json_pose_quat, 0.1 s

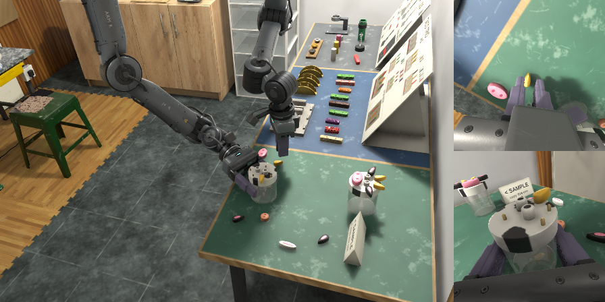R 360 80 42, 84 48 -24, 50 -87 0, 71. L 244 165 55, 0 0 -100, 100 -3 0, 17. Base. Camera 1169 -88 806, -79 8 -61, 17 98 -9
{"right": {"position": [0.360, 0.080, 0.042], "rotation": [0.160, -0.761, -0.202, -0.595], "gripper": 0.071}, "left": {"position": [0.244, 0.165, 0.055], "rotation": [0.000, -0.717, -0.697, 0.000], "gripper": 0.017}, "base": [0.000, 0.000, 0.000]}

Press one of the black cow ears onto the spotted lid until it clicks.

{"right": {"position": [0.360, 0.079, 0.042], "rotation": [0.162, -0.761, -0.203, -0.595], "gripper": 0.066}, "left": {"position": [0.243, 0.159, 0.037], "rotation": [0.000, -0.720, -0.694, 0.000], "gripper": 0.028}}
